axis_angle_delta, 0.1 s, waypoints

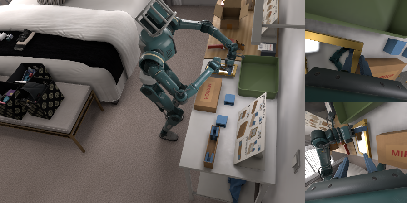R 475 -20 1025, 4 72 -69, -3 -69 -72, 45. L 555 68 861, -1 -34 -94, -4 -94 34, 22. Base. Camera 635 -1440 2491, -29 55 -78, 95 27 -17

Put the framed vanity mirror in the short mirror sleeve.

right position: 0.7 8.5 -8.0; rotation: -0.72 -0.69 0.00 0.5
left position: 0.0 3.6 4.5; rotation: -1.00 0.04 0.00 19.5; gripper: 0.0
base: 0.0 0.0 0.0
